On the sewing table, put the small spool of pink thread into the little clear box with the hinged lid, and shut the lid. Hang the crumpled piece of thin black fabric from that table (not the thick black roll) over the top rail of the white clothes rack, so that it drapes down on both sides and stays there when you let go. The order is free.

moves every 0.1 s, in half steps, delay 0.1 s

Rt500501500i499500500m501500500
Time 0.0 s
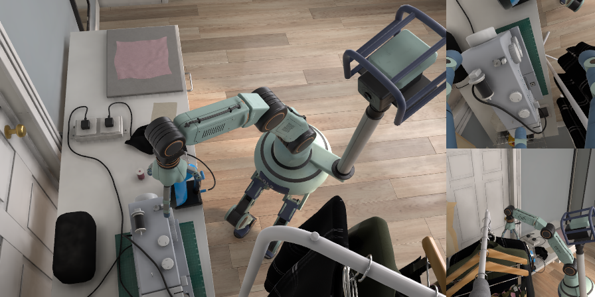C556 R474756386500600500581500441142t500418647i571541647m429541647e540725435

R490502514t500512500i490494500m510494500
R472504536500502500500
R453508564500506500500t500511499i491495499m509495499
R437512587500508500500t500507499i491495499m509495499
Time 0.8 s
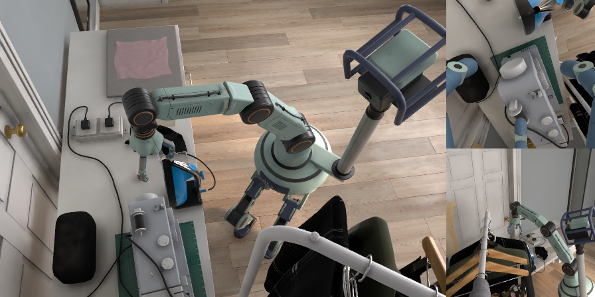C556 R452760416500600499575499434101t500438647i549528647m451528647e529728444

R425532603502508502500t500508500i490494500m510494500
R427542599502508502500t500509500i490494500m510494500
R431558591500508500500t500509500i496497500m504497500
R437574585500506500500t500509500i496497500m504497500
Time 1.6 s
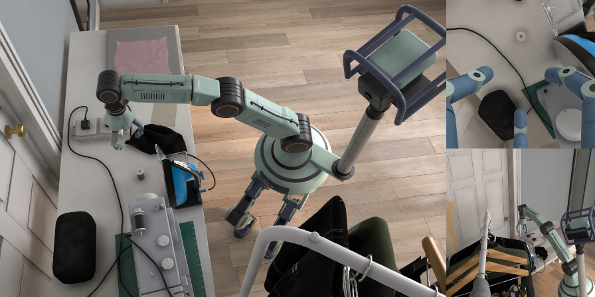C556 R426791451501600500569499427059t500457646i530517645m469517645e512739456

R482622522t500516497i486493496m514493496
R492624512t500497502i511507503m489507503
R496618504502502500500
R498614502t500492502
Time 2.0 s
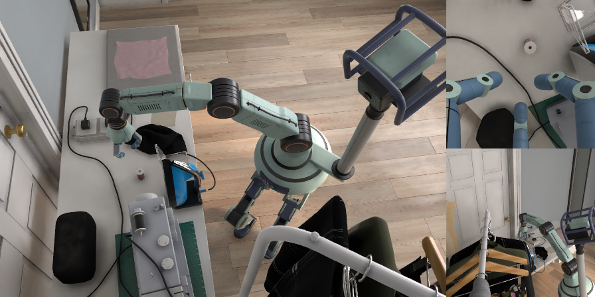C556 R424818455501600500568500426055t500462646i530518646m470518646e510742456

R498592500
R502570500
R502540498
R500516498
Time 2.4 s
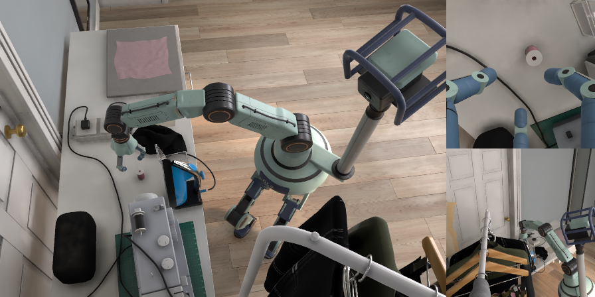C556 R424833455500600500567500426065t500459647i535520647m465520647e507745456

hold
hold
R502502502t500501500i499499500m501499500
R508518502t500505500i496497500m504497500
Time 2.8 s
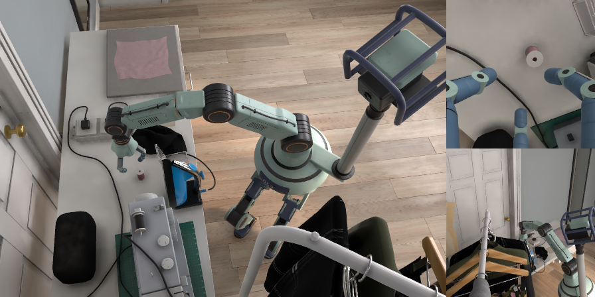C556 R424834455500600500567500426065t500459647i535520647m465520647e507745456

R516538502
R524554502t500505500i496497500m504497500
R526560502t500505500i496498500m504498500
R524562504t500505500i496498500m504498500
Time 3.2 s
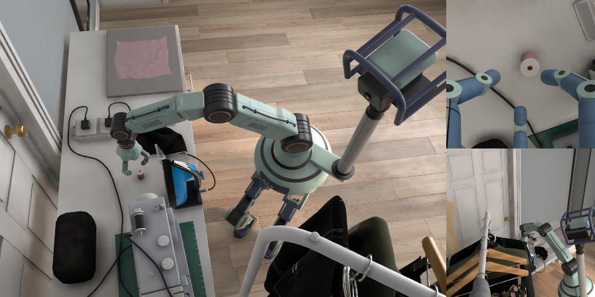C556 R429844455500600500567500426054t500465647i530517647m470517647e508745455

R516558504t500505500i496498500m504498500
R508546502t500505500i496498500m504498500
R504536500t500505500i496498500m504498500
R502518500t500505500i496498500m504498500
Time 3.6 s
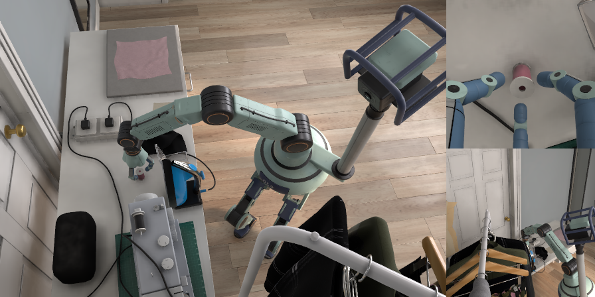C556 R431855456500600500568500426042t500472647i526515647m474515647e506747455

R502508500t500505500i496498500m504498500
Rt500505500i496497500m504497500
Rt500505500i496497500m504497500
Rt500505500i496497500m504497500
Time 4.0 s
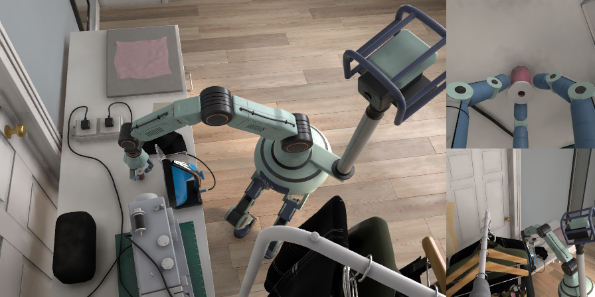C556 R431856456500600500567500426031t500478647i521512647m479512647e505747455

Rt500505500i496498500m504498500
Rt500501500i498499500m502499500
Rt500504498i494497497m506497497
R500494500t500508496i489494495m511494495
R498472500t500511495i486492493m514492493
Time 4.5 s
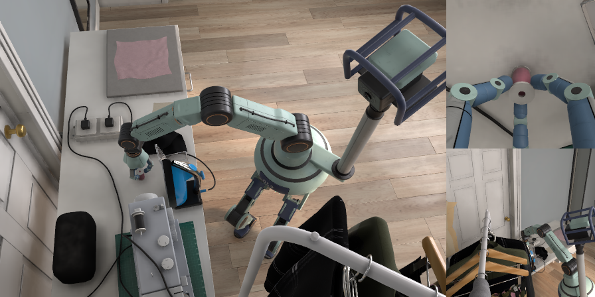C556 R431855455500600500567500426026t500481647i519511646m481511647e506747455

R496442500
R496414498
R494396498
R494390498
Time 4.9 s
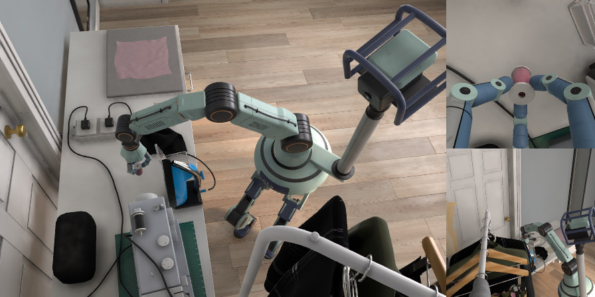C556 R430838455500600500567500426025t500481646i518510646m481511646e510741455

R498388500
R518392506500506500500
R540404516498514500500
R570432527498522500500
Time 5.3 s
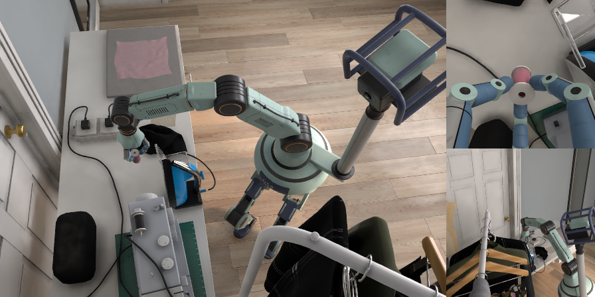C556 R434815457499600500564500423025t500481646i518510646m481511646e519732456

R592462535500528498500
R602484537500532498500
R604500539500532498500
R600516537500530498500
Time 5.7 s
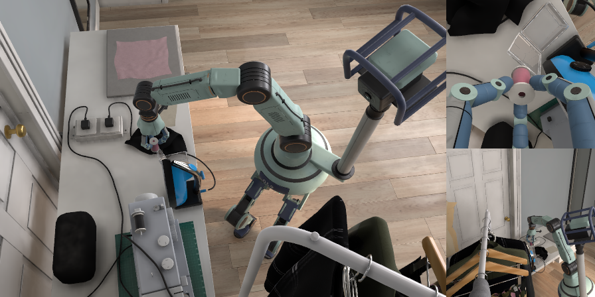C556 R455810465499600499545500411025t500481646i518510646m481511646e537720457

R592532533500528498500
R562558523500520498500
R534576514502510498500
R512572506502504500500
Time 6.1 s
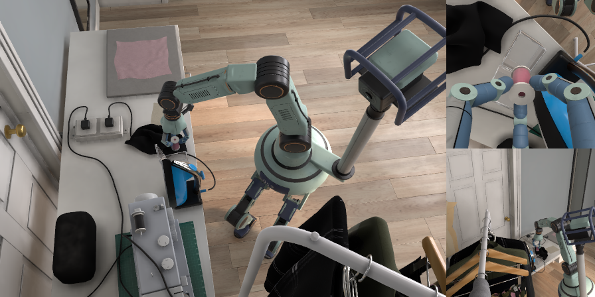C556 R469822470500600499531499405025t500481646i518510646m481511646e544716457

R504554500500502500500
R500528498
R498510500
hold
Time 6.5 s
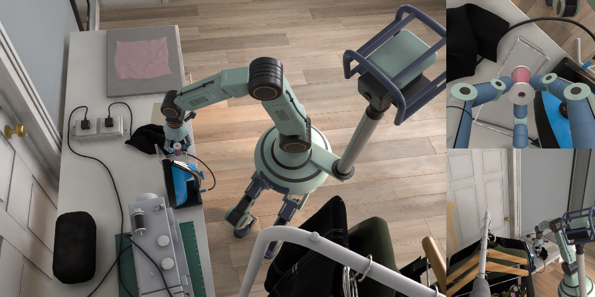C556 R469829470500600499530499405025t500481646i518510646m481511646e541718457

hold
R502522492
R502544486
R500558482502502500500
R500564484
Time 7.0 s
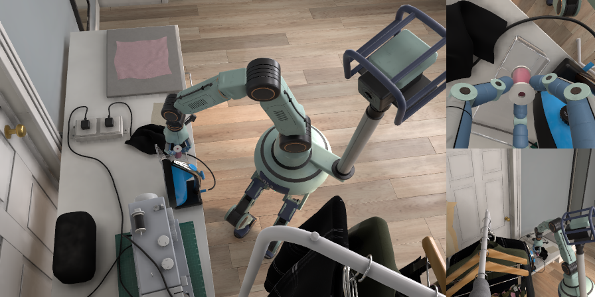C556 R470835468500600500530500405025t500481646i518510646m481511646e537720457

R500562488
R498554492500502500500
R500548496
R500542500
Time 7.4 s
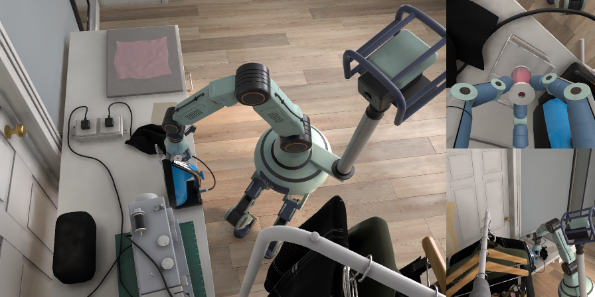C556 R470848466500600500529500404025t500481646i518510646m481511646e530724456

R500530500
R500522500
R500512500i487494494m514492493
hold
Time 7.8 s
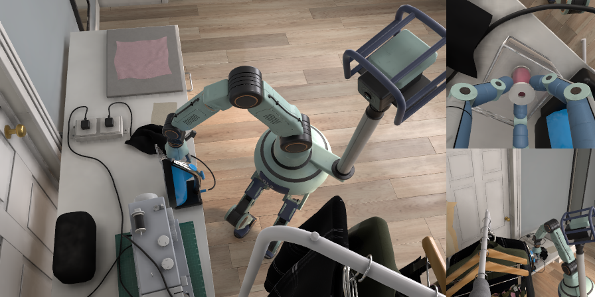C556 R470855466500600500529500404025t500481646i518510646m481511646e526726456

hold
Rt500507497i490495496m510494495
Rt500502499i497498499m504498499
Rt500499500i501500500m499501500
Rt500497500i503502500m497502500
Rt500495500i505503500m496503500
Rt500491500i508504500m493504500
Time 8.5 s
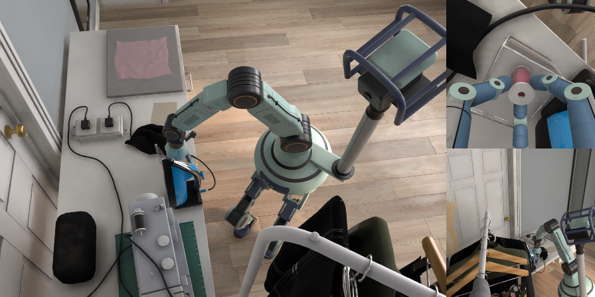C556 R470855466500600500529500404028t500479646i519511646m480512646e526726456

Rt500493500i510505500m491504500
Ri511505501m490505501
Rt500494501i512505502m489505502
Ri513505502m487506502
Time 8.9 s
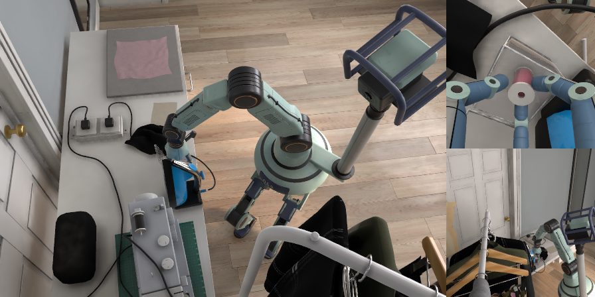C556 R470854466500600500529500404032t500475645i520513644m480513645e527726456

R500498500t500493502i514506503m486506503
R500482500t500493502i515506503m485506503
R500460500t500493501i514505503m486505502
R500434502t500498500i504500501m497500500
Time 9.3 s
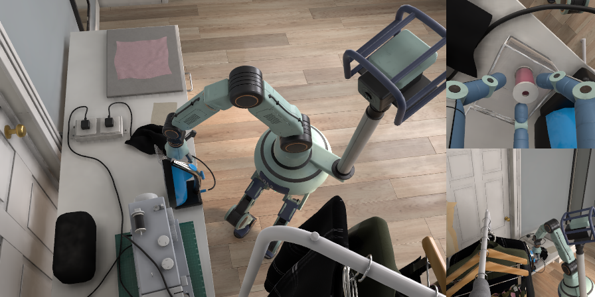C556 R470851466500600500529500404052t500469647i530517647m470518647e530724456

R500414500t500506498i492496498m509496498
R498402498t500512497i484492496m517492496
R488398498t500502500i494498499m505498500
R454418492t500501501i497499500m502499500
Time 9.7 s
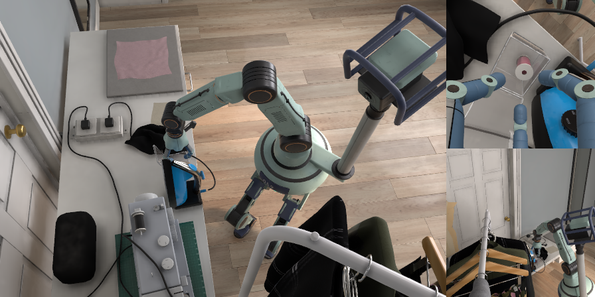C556 R469832465500600500529500404036t500475645i524513645m477513645e541718456

R420448485t500496502i502502502m497502502
R396476481
R390494479t500498500
R394510479
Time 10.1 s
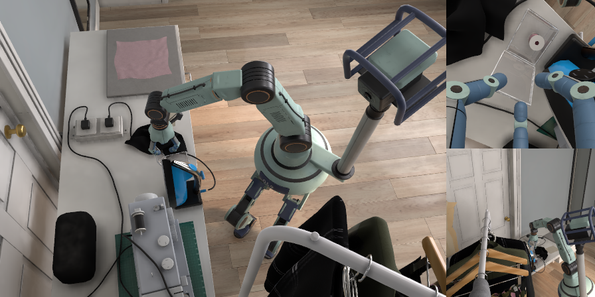C556 R452822462501600500529500404041t500472647i525515647m475515647e528725456

R406524483
R442548491
R482564498
R526542508
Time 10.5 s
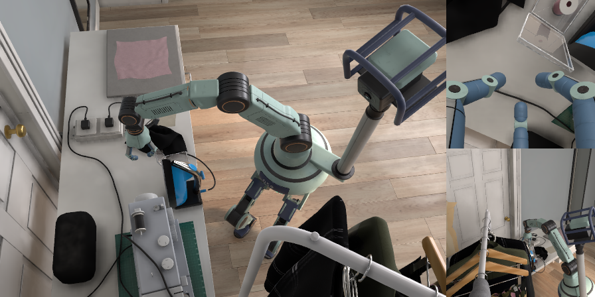C556 R435829459501600500529500404042t500471647i525515647m475515647e516735457

R552508516
R566492519
R564490519
R562498519
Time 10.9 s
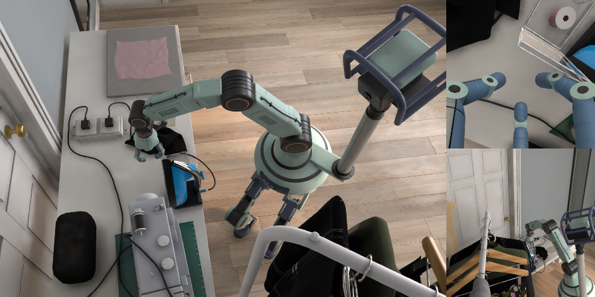C556 R446832463500600500529500404042t500471647i525515647m475515647e525727457

R564506519
R562518517
R558528517
R550538516
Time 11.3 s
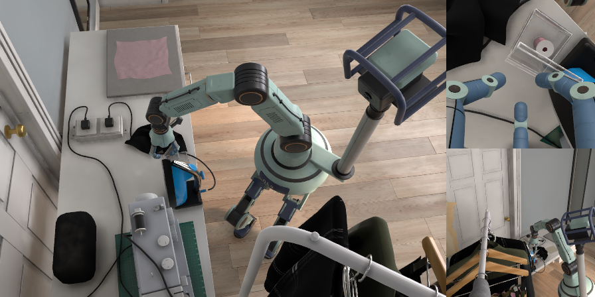C556 R460834467500600500529500404042t500471647i525515647m475515647e533722457

R544544514
R536548510
R526546508
R514536504
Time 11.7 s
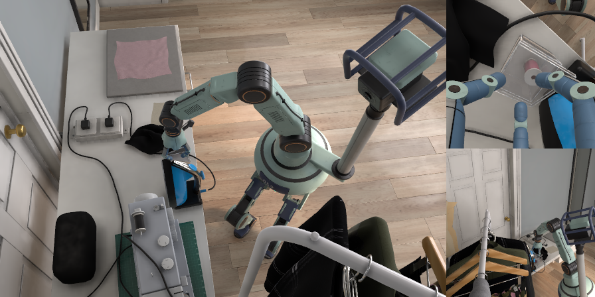C556 R469844469500600500529500404042t500471647i525515647m475515647e532722458

R504524500
R500520500
R498522500i501500501
R498522500
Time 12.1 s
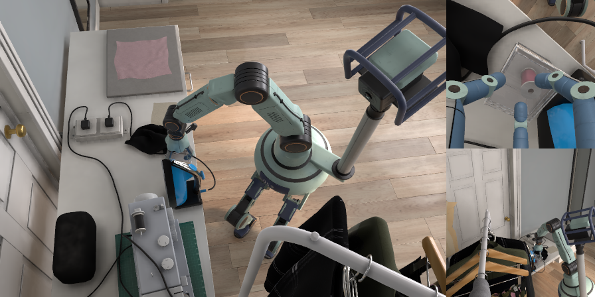C556 R470847470500600500529500404041t500471647i525514646m476515646e530723458

Ri501501501
Rm498500501
hold
R500514502t500493500i507505502m491504502
R500486502t500488500i511508502m487506502
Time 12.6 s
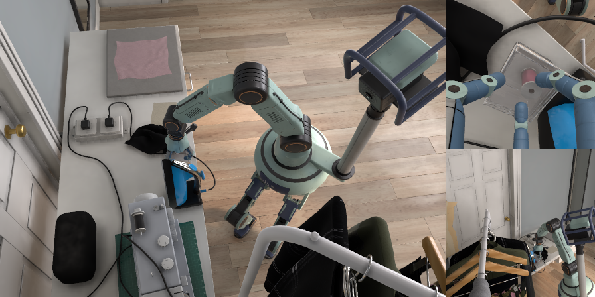C556 R470848470500600500529500404042t500470646i525514645m476515645e530723458

R494452502500498500500t500487500i513509502m485507502
R472430512500494502500t500495500i507504500m492504500
R448434524500488502500i501500499m499501499
R422468537500484500500t500502500i498498499m503499499
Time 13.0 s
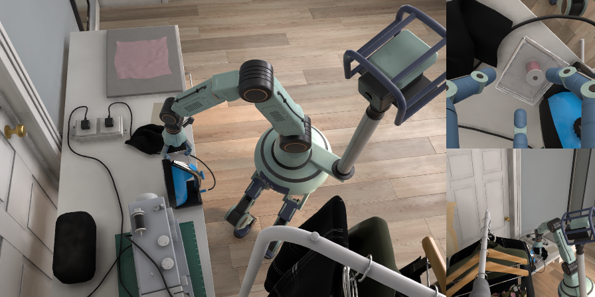C556 R464836472499600499533500406067t500459647i536521647m463521647e534721459

R404498545502482498500t500502500
R396512551502480500500m502499500
R396514551500478502500
R396514551500478502500
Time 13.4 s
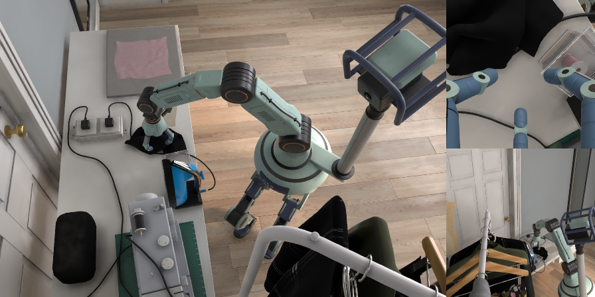C556 R443837483500600500547500412063t500461647i535520646m466520646e518732465

R398516549500480502500
R404516545500482502500
R416514541500482502500
R436510531502486502500
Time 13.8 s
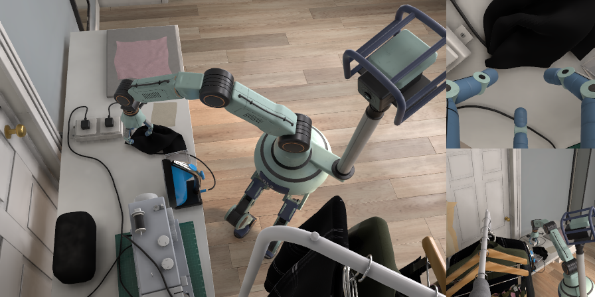C556 R423840492501600500559499419062t500461647i534520646m466519646e503749473

R456506520502492502500
R478502510500496502500
R492502504
hold
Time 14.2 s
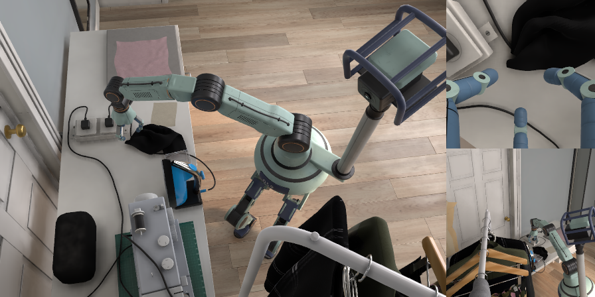C556 R417841495500600500562500422062t500461647i534520646m466519646e499756476

hold
R502522498t500505500i496498500m504498500
R502546496
R502562496t500505500i496498500m504498500
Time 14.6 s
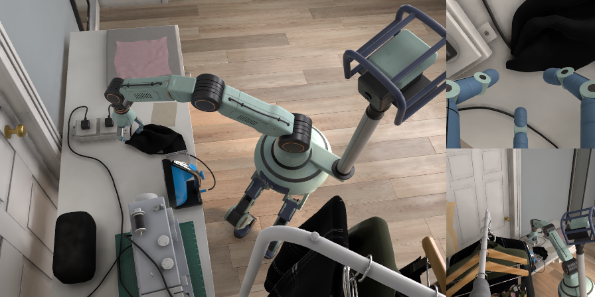C556 R417845495500600500562500422056t500465647i532519646m469518646e498757476

R504572496t500505500i496498500m504498500
R502566498t500505500i496498500m504498500
R502558500t500505500i496498500m504498500
R500542500t500505500i496498500m504498500
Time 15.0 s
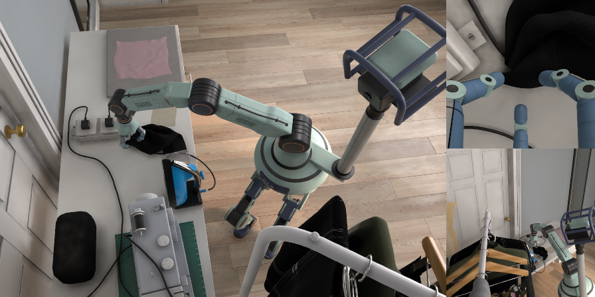C556 R418860494500600500562500422046t500470647i528516646m473516646e496762476

R500532500t500505500i496498500m504498500
R500518500t500505500i496498500m504497500
Rt500505500i496498500m504497500
Rt500505500i496498500m504497500
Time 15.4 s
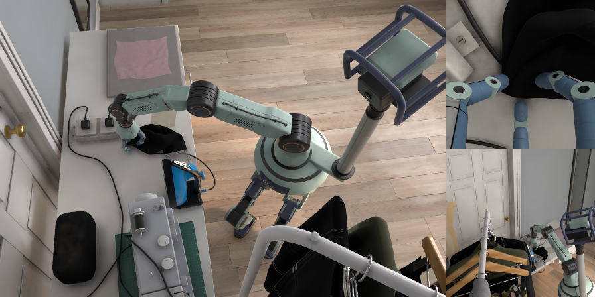C556 R418864494500600500562500422036t500477647i524514646m478513646e495764476

Rt500505500i496497500m504498500
Rt500505500i496497500m504498500
Rt500505500i496497500m504498500
Rt500505500i496497500m504498500
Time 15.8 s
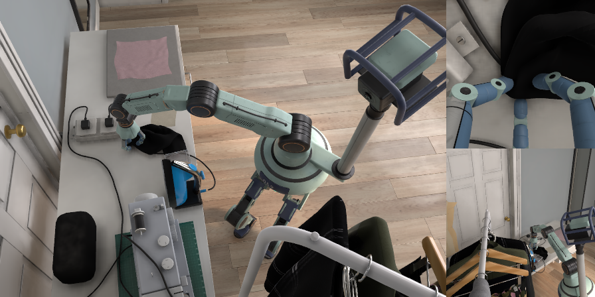C556 R418864494500600500562500422026t500482647i521512647m482511646e495764476

Rt500505500i495497500m504498500
Rt500505500i495497500m504498500
Rt500505500i494497499m504497500
Rt500506500i494496499m504497500
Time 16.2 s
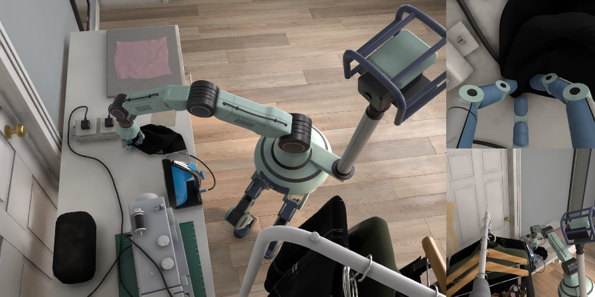C556 R418864494500600500562500422017t500488647i518511648m486508647e495764476

Rt500506499i494496499m504497500
Rt500507499i494496499m505497500
Rt500507499i498498499m505497500
Rt500502499m506497500
